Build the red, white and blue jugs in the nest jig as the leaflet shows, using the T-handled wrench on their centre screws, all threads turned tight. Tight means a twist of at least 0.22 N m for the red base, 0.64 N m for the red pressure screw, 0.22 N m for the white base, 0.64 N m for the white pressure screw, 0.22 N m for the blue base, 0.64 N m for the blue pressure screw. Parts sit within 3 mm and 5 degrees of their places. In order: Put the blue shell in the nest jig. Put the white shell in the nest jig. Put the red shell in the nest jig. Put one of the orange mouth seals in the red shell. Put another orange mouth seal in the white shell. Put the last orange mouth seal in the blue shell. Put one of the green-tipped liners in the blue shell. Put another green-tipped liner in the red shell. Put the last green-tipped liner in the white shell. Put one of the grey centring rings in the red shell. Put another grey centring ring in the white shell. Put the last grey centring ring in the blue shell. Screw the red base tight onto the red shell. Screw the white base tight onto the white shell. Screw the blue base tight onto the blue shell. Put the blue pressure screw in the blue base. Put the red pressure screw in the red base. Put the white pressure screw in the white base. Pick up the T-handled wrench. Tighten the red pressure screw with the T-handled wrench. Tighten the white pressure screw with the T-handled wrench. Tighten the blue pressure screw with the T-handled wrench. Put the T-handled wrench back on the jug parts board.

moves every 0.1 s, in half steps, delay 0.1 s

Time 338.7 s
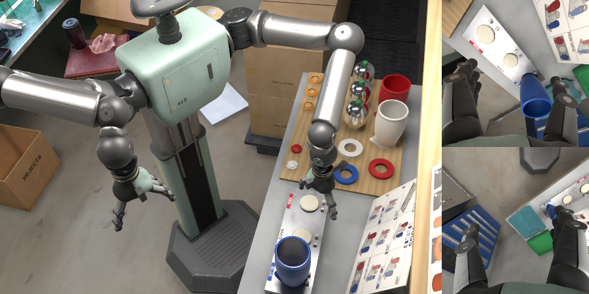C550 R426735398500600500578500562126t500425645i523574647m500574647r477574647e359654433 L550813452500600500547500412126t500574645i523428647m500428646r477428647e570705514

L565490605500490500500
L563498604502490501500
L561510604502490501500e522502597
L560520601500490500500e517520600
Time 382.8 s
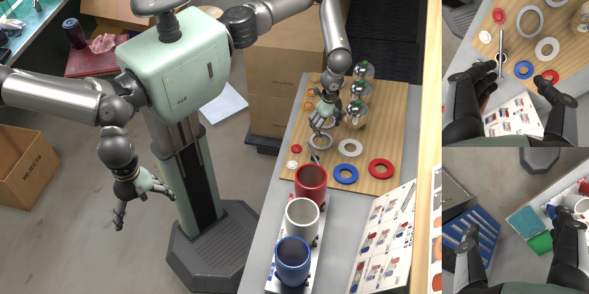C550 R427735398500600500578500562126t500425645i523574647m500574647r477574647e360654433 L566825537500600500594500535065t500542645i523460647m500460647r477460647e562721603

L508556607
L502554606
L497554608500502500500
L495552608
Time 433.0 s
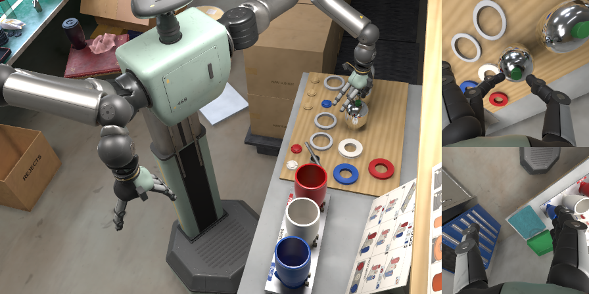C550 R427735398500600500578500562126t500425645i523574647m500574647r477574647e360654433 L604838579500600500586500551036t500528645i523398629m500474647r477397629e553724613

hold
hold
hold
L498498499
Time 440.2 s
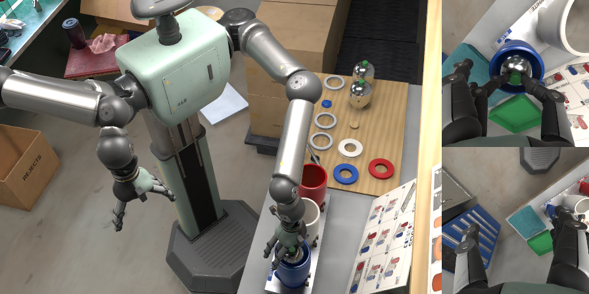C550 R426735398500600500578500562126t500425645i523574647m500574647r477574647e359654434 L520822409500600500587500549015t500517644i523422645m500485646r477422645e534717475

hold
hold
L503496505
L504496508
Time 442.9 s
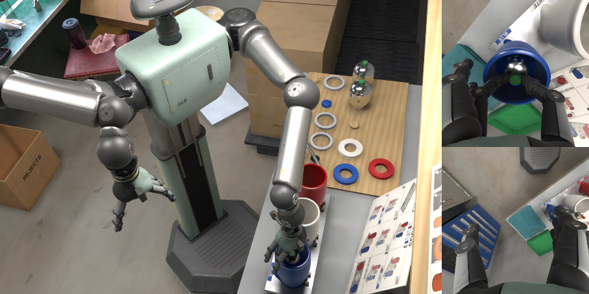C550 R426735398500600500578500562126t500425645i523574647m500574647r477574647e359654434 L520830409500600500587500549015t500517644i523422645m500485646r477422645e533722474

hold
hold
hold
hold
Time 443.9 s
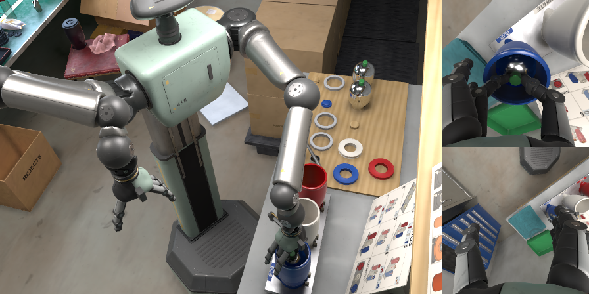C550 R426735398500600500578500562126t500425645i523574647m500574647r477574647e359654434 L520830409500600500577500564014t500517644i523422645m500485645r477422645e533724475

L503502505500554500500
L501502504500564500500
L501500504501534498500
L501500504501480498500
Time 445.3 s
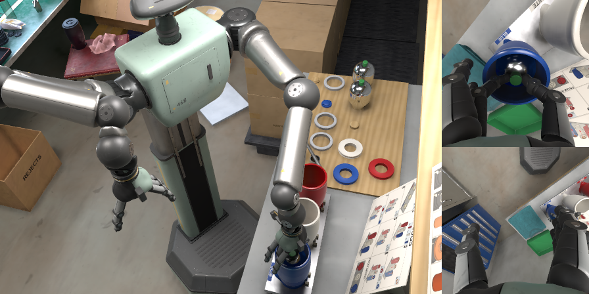C550 R426735398500600500578500562126t500425645i523574647m500574647r477574647e360654434 L520830409500600500587500549018t500520644i523422645m500484645r477422645e533723475

L501498504t500501499m500499500
L501486504t500505500i500497499m500494501r500497499
L501474504t500509500i500487493m500490501r500487493
L504466508t500507501i500486492r500484491
L510466516i500486492m500495501r500484489
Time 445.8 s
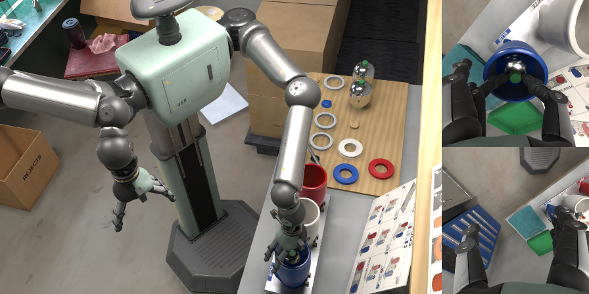C550 R426735398500600500578500562126t500425645i523574647m500574647r477574647e359654434 L520826409500600500587500549030t500525644i523415642m500477646r477414641e535720475

L526468536t500501500i500488492r500489492
L546468559i500490492r500492493
L563470579r500494495e575466560
L574468591e581460574
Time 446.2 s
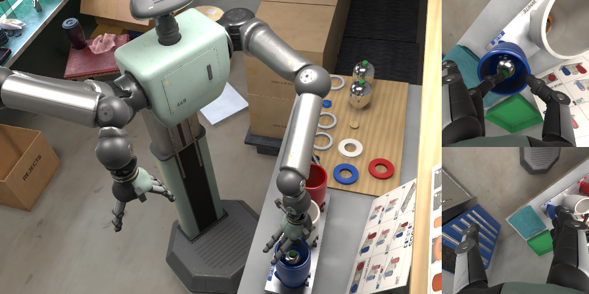C550 R426735398500600500578500562126t500425645i523574647m500574647r477574647e359654434 L528820418500600500587500549036t500527645i523402634m500474647r477400631e548713485

L578470598500502500500i500498498
L575474600
L575478600502502501500
L573484601
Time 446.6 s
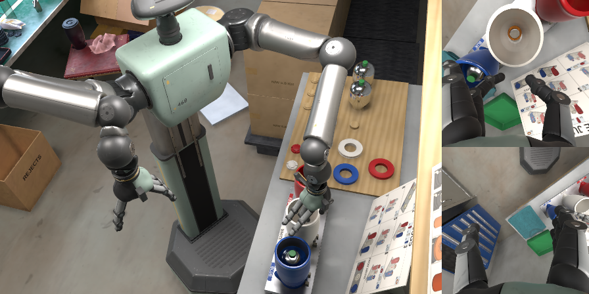C550 R427735398500600500578500562126t500425645i523574647m500574647r477574647e359654434 L545814438500600499588500548036t500527645i523404635m500474647r477397629e565707505

L568494602502502501500e546484592
L567506607500504500500e541490597
L562514608500504500500
L559520611
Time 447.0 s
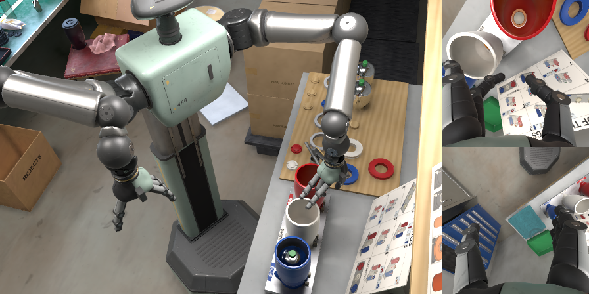C550 R426735398500600500578500562126t500425645i523574647m500574647r477574647e359654434 L560814461500600500589500546036t500527645i523404635m500474647r477397629e574705527

L558520609500502500500e525526607
L560520609500504500500e517528606
L560518607e509532610
L560516607500502500500e501528609
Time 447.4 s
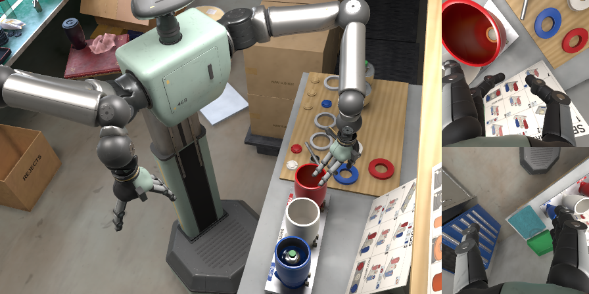C550 R427735398500600500578500562126t500425645i523574647m500574647r477574647e359654434 L573818484500600499590500544036t500527645i523404635m500474647r477397629e579711551

L562514610502502501500e493520601
L563512606501504498500e486524596
L563512606e480526590
L562510608500502500500
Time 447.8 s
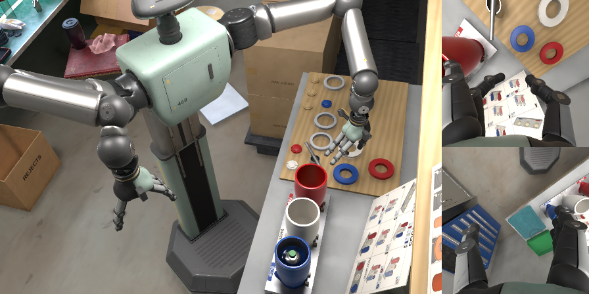C550 R427735398500600500578500562126t500425645i523574647m500574647r477574647e360654434 L587822507500600500591500542036t500527645i523404635m500474647r477397629e576716574

L563510606500502500500
L563510606501502498500
L563510606501502498500
L563510604
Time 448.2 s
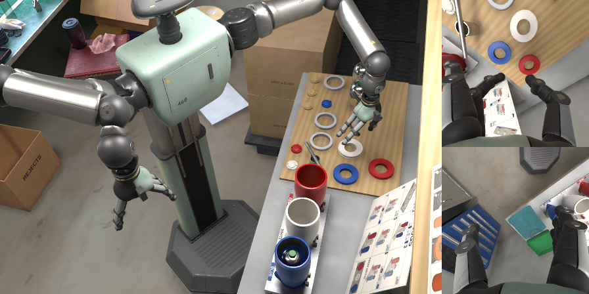C550 R427735398500600500578500562126t500425645i523574647m500574647r477574647e360654434 L601824530500600499592500540036t500527645i523404635m500474647r477397629e570719590

L562510602503502499500
L558510596
L548510580500502500500
L538508565
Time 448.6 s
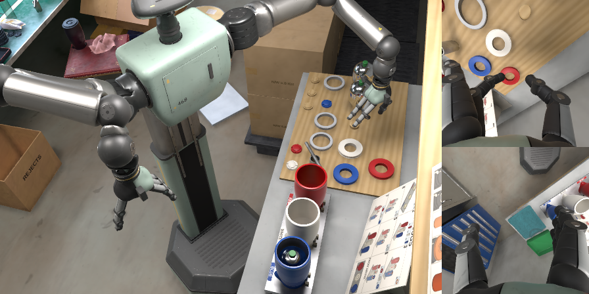C550 R427735398500600500578500562126t500425645i523574647m500574647r477574647e360654433 L615827552500600500592500539036t500527645i523404635m500474647r477397629e567721596

L524506543501500498500
L513504525
L505502512
hold
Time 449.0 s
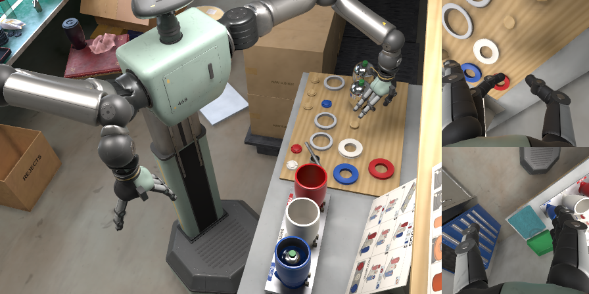C550 R427735398500600500578500562126t500425645i523574647m500574647r477574647e360654433 L620829560500600500592500539036t500527645i523404635m500474647r477397629e566721596

hold
hold
hold
L496496499
L495498496
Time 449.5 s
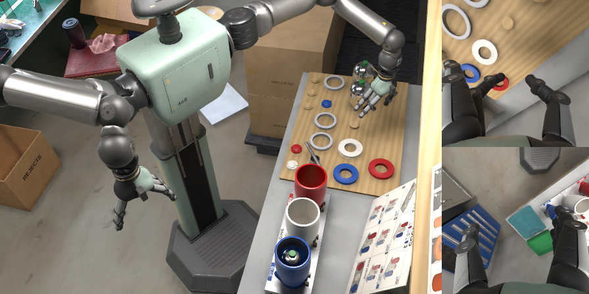C550 R427735398500600500578500562126t500425645i523574647m500574647r477574647e360654433 L620829560500600500592500539036t500527645i523404635m500474647r477397629e566721596

L495498496
hold
hold
hold
B498503508
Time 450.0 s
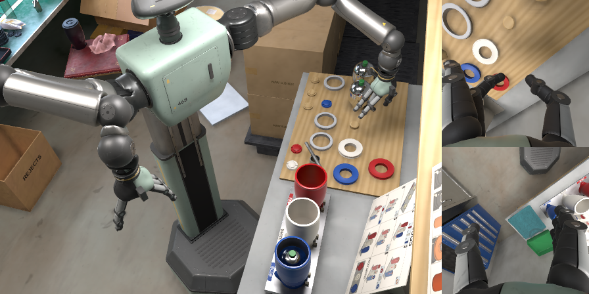C550 R427735398500600500578500562126t500425645i523574647m500574647r477574647e360654434 L620829560500600500592500539036t500527645i523404635m500474647r477397629e566721596

B495510525
B490516543
B488520552
B487521554
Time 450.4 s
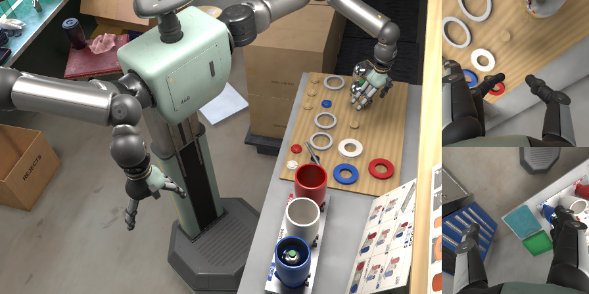C550 R440735402500600501572499569126t500425645i523574647m500574647r477574647e373654432 L618828580500600501588500547036t500527645i523404635m500474647r477397629e560721617

B490518545
B493511529
L494492487
hold
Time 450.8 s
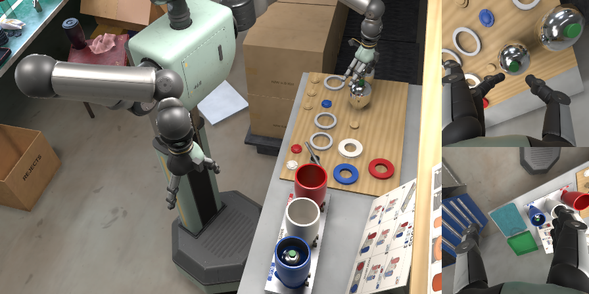C550 R458734414499600499564501577126t500425645i523574647m500574647r477574647e384654433 L614830611500600499582501557036t500527645i523404635m500474647r477397629e553721634

hold
hold
hold
hold
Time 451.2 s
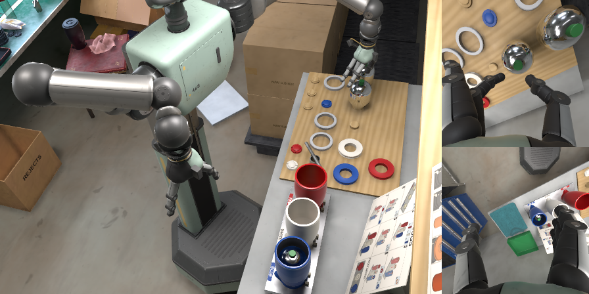C550 R456735410500600501564500577126t500425645i523574647m500574647r477574647e384654432 L613828607500600500582500557036t500527645i523404635m500474647r477397629e554721633

hold
hold
hold
hold
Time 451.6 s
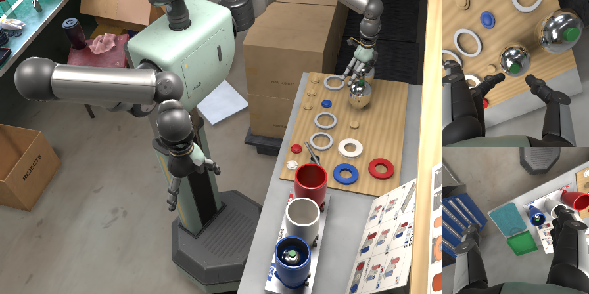C550 R457735412500600500564500577126t500425645i523574647m500574647r477574647e384654433 L614829609500600500582500557036t500527645i523404635m500474647r477397629e554721634

R496500499 L497512503
L496528507
L496538507
L496540505
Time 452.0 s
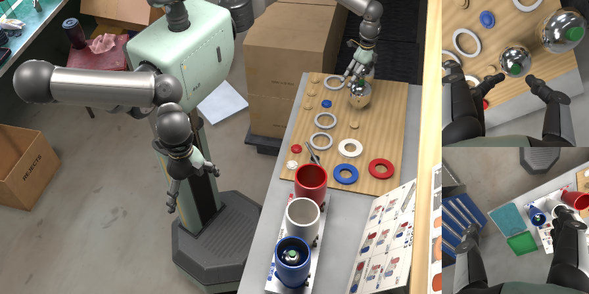C550 R457735412500600500564500577126t500425645i523574647m500574647r477574647e384654433 L613833609500600500582500557036t500527645i523404635m500474647r477397629e555722632

L497530503
L497516497
L496504499
L496500501
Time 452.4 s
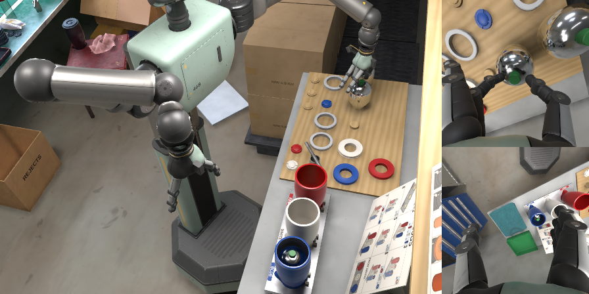C550 R457735412500600500564500577126t500425645i523574647m500574647r477574647e384654433 L613839609500600500582500557036t500527645i523404635m500474647r477397629e557723630

hold
hold
hold
hold
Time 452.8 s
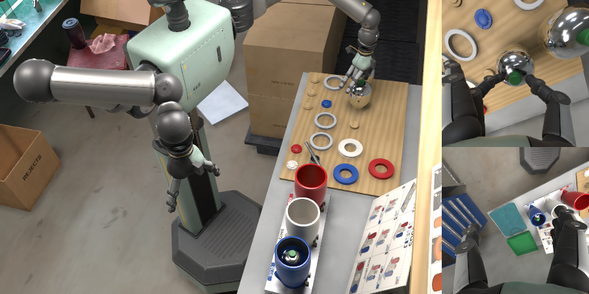C550 R457735412500600500564500577126t500425645i523574647m500574647r477574647e384654433 L613839610500600500582500557036t500527645i523404635m500474647r477397629e556723630

hold
L499498497t500497500i500493494m500504500
L499500497t500494500m500507500
Lt500491500m500510500
Lt500492501
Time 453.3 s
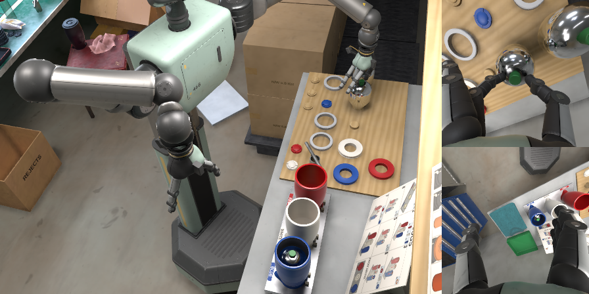C550 R457735412500600500564500577126t500425645i523574647m500574647r477574647e384654433 L613840609500600500582500557028t500524645i523401632m500478647r477397629e557723630

Lt500493498i500498498m500511496r500502502
Lt500485494i500501501m500525489r500506505
Lt500476488i500504503m500537479
Lt500475487i500506505m500537478r500506505
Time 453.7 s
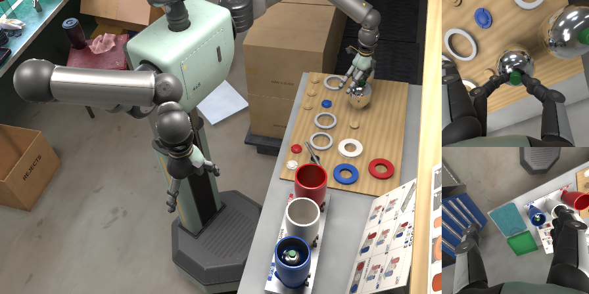C550 R457735412500600500564500577126t500425645i523574647m500574647r477574647e384654433 L613840609500600500582500557016t500518644i523401633m500485645r477401632e557723630

Lt500476489i500507505m500534481r500506505
Lt500482493i500507505m500526488r500506505
Lt500488496i500507505m500517493r500507505
Lt500489496i500507504m500517494r500506504
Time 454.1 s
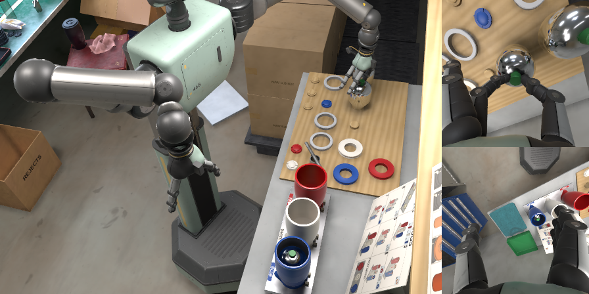C550 R457735412500600500564500577126t500425645i523574647m500574647r477574647e384654433 L613840609500600500582500557015t500518644i523409638m500485645r477407637e557723630

Li500505503
L497498501i500502501m500517493r500503502
Li500503502r500503502
hold
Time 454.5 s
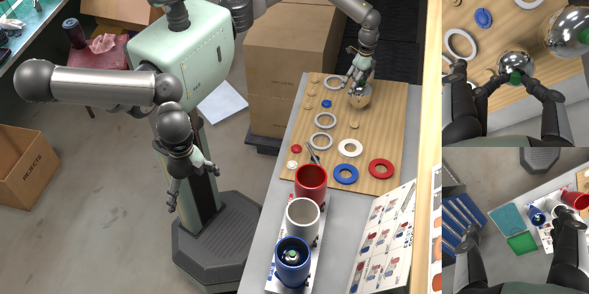C550 R457735412500600500564500577126t500425645i523574647m500574647r477574647e384654433 L613840609500600500582500557016t500518644i523414642m500485646r477413641e557723630

L497498501i500502501r500501500
hold
L497490501
L497476501i500501500r500503501
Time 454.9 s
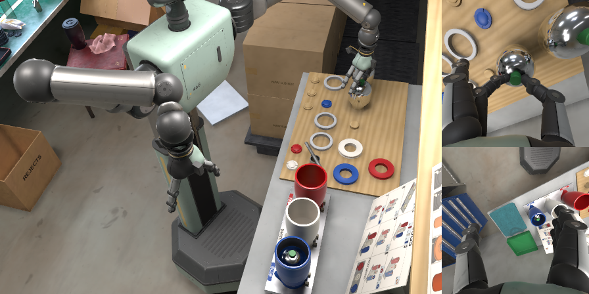C550 R457735412500600500564500577126t500425645i523574647m500574647r477574647e384654433 L613839610500600500582500557016t500518644i523417643m500485646r477414642e557723630

L497466497t500487495m500519492r500505502
L493464489t500488495i500502501m500517493r500505503
L484466472t500487495i500503501m500519492r500505502
L473472445t500484493m500523489
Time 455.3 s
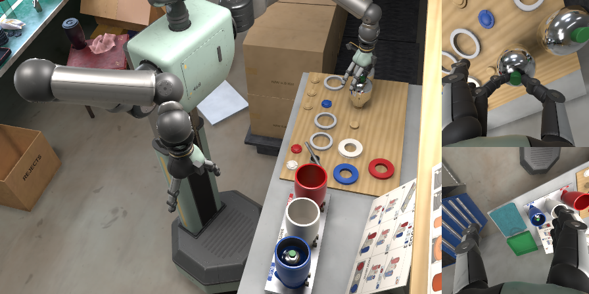C550 R457735412500600500564500577126t500425645i523574647m500574647r477574647e384654433 L612833607500600500582500557016t500518644i523419644m500485646r477420644e554721633

L464474421500502500500t500481492m500527487
L456474406500504500500t500479490i500502501m500531484
L452472401500504500500t500477489m500534481
L450472400500504500500t500474487m500537477
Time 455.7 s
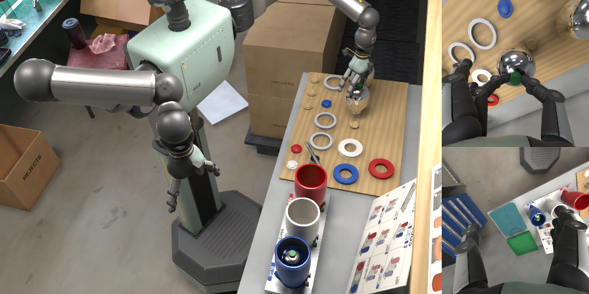C550 R457735412500600500564500577126t500425645i523574647m500574647r477574647e384654433 L604828588500600500584499555015t500518644i523422645m500485646r477422645e555721632

L449472402499504502500
L451470403499504502500t500475487
L451466403500506500500e534488458
L453464405500506500500e536484453
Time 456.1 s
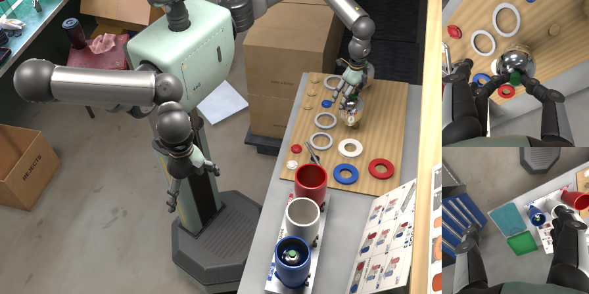C550 R457735412500600500564500577126t500425645i523574647m500574647r477574647e384654433 L593822567500600500586500552014t500517644i523422645m500485646r477422645e561719625

L453456405500506500500
L453452410499504502500
L456442415499504502500
L456432421500506500500e528468440
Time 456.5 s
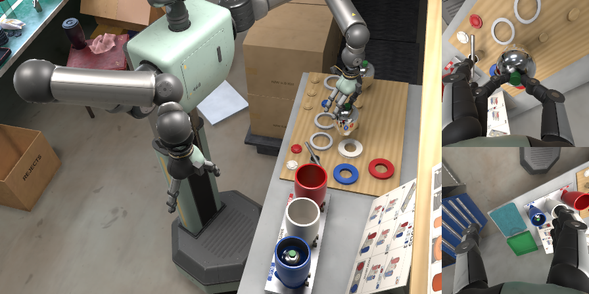C550 R457735412500600500564500577126t500425645i523574647m500574647r477574647e384654433 L584812547500600500587500549014t500517644i523422645m500485646r477422645e568716613

L458422428500506500500e523446440
L461414437e515424446
L460412441499504502500e508420442
L457416438499504502500e504422440
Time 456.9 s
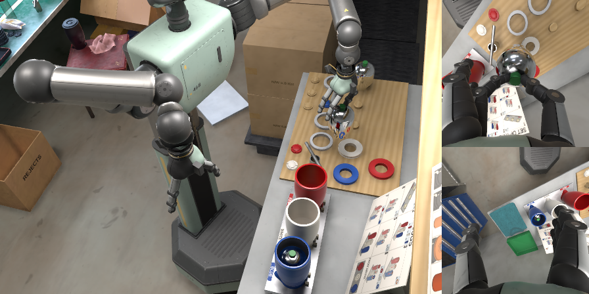C550 R457735412500600500564500577126t500425645i523574647m500574647r477574647e384654433 L575794532500600500589500546014t500517644i523422645m500485646r477422645e571702602

L451432430500504500500e504434428
L446450420500506500500e502440415
L444468413500506500500e499446403
L442480406500504500500e498460394
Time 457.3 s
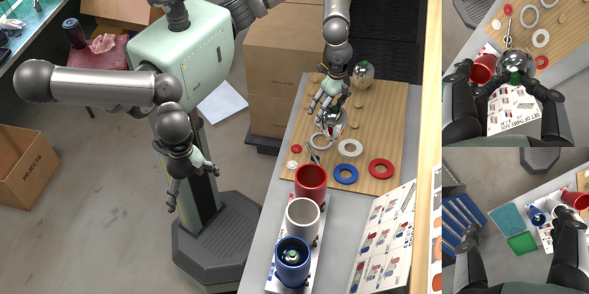C550 R457735412500600500564500577126t500425645i523574647m500574647r477574647e384654433 L564783515501600500591499542014t500517644i523422645m500485646r477422645e571688584

L442492406499504502500e496478394
L440498405499504502500e492488393
L444504411498504499500e487496395
L447508416498504499500e485502403
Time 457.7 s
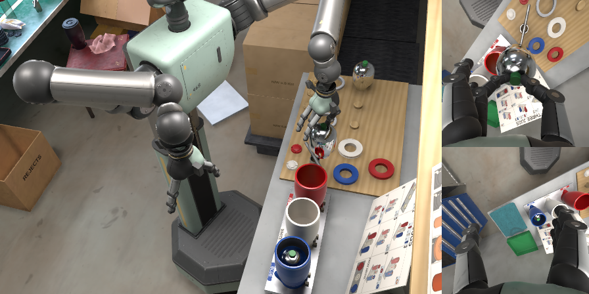C550 R457735411500600500564500577126t500425645i523574647m500574647r477574647e384654433 L552783494500600501592499540014t500517644i523422645m500485646r477422645e569684561

L455510429e484506419
L466510447
L479518468
L490530486
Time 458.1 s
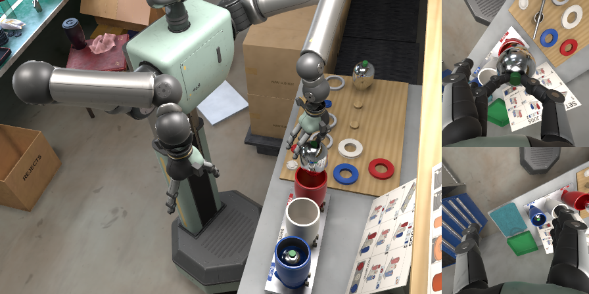C550 R456735411500600500564500577126t500425645i523574647m500574647r477574647e384654433 L544786481500600500592500539014t500517644i523422645m500485646r477422645e566686546

L496554499499502502500
L499582502
L499598504
L499600502498500499500
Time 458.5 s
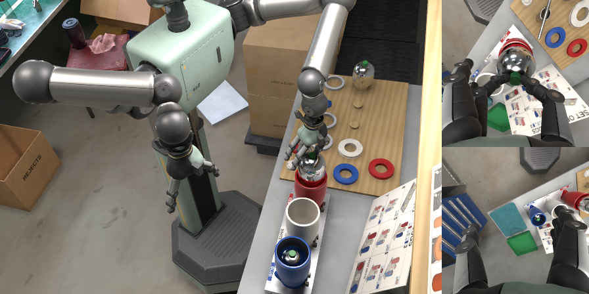C550 R456735412500600500564500577126t500425645i523574647m500574647r477574647e384654433 L543803480499600501592500538014t500517644i523422645m500485646r477422645e567697541

L499588502
L499572504
L498552506
L499530504
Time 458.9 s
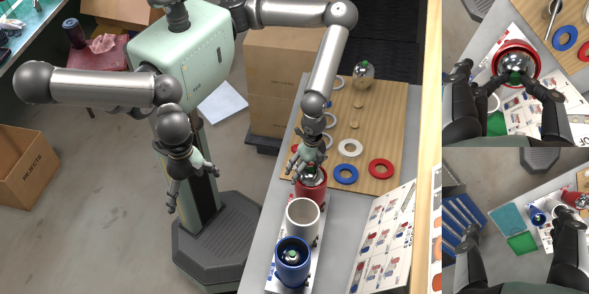C550 R456735411500600500564500577126t500425645i523574647m500574647r477574647e384654433 L543820480500600501592500538014t500517644i523422645m500485646r477422645e568708538

L499514504
L499504504
hold
hold
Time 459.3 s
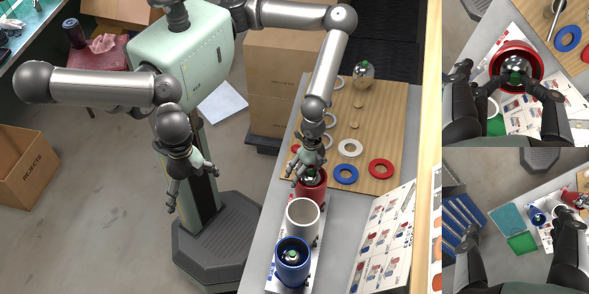C550 R456735411500600500564500577126t500425645i523574647m500574647r477574647e384654433 L543822481500600500592500538014t500517644i523422645m500485646r477422645e568710538

hold
hold
L503498505
hold
hold
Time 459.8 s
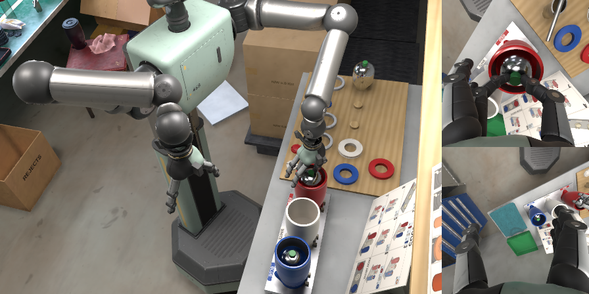C550 R456735411500600500564500577126t500425645i523574647m500574647r477574647e384654433 L544822481500600500592500538014t500517644i523422645m500485646r477422645e568710538

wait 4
L499498502
L499502502
L497506503
L497508503
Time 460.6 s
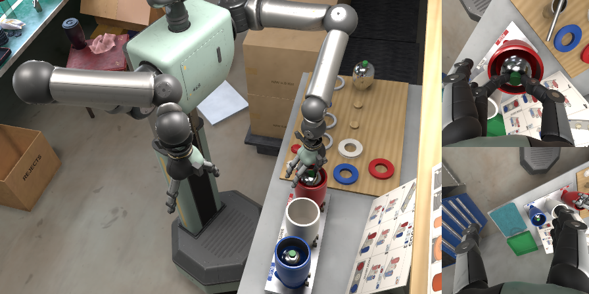C550 R456735411500600500564500577126t500425645i523574647m500574647r477574647e384654433 L544823481500600500592500538014t500517644i523422645m500485646r477422645e568710538

L499508502
L499508502
L497508501
L499506504
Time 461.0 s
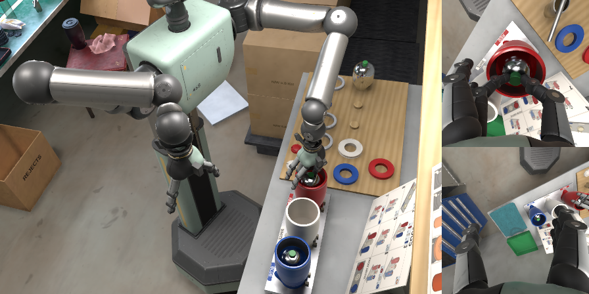C550 R456735411500600500564500577126t500425645i523574647m500574647r477574647e384654433 L543826480500600500592500538014t500517644i523422645m500485646r477422645e568712537

L499506504
L499506502
L499508502
L499508502
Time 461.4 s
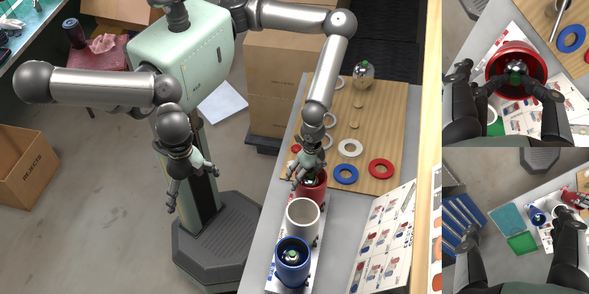C550 R456735411500600500564500577126t500425645i523574647m500574647r477574647e384654433 L543828480500600500592500538014t500517644i523422645m500485646r477422645e568714537

L499508504
L499506504
L499498504
hold
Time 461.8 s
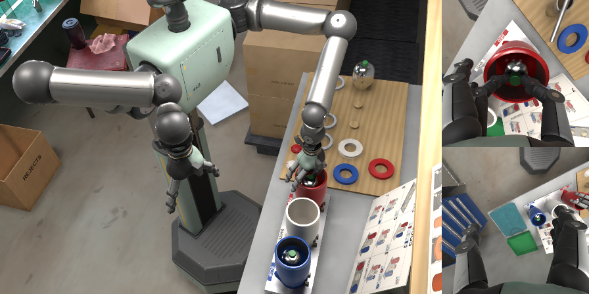C550 R456735411500600500564500577126t500425645i523574647m500574647r477574647e384654433 L543829481500600500592500538014t500517644i523422645m500485646r477422645e568714537

hold
hold
hold
hold
hold
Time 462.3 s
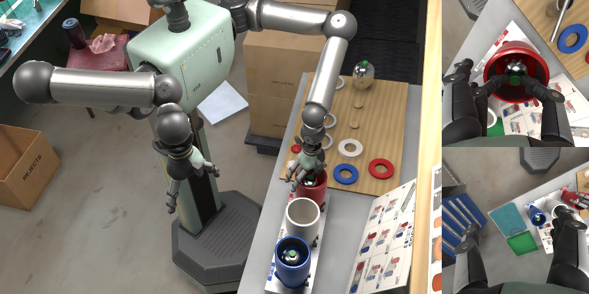C550 R456735411500600500564500577126t500425645i523574647m500574647r477574647e384654433 L543829481500600500592500538014t500517644i523422645m500485646r477422645e568715537

L501496504500480500500
L501498504500456500500
L501500503500478500500
L501502504500526500500
